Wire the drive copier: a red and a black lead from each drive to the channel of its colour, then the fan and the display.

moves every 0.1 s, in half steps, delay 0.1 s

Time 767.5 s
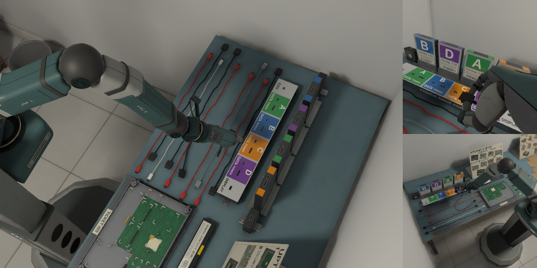C563 R499828411524587542587500451009t518529607i518563608m506545562e418706397

hold
hold
hold
hold
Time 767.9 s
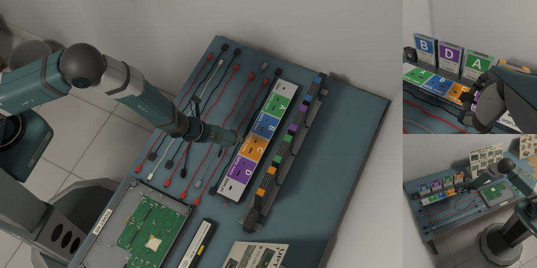C563 R499828411524588542587500451009t518529607i518563608m506545562e418706398

B500500500
hold
hold
R539486499
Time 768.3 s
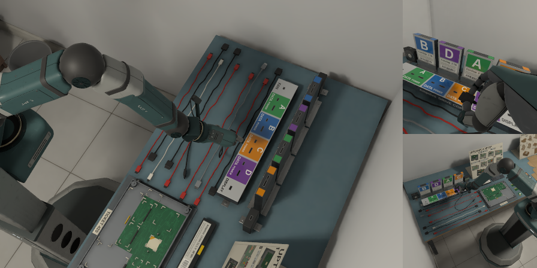C563 R499828411524588542587500451009t518529607i518563608m506545562e418706398

R578470500
R593460497500502500500t501504498i500493496
R592458496t502506498i501492496
R591456494500502500500t501507497i501491495
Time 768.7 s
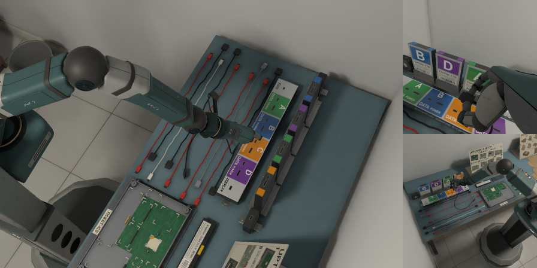C563 R517821411524588542587500451009t519529607i518563608m506545562e420710397

R590458492t501508496i502490495
R592464491500502500500t500510495i502489494
R592474488t500511495i502488494
R581490489501502497500
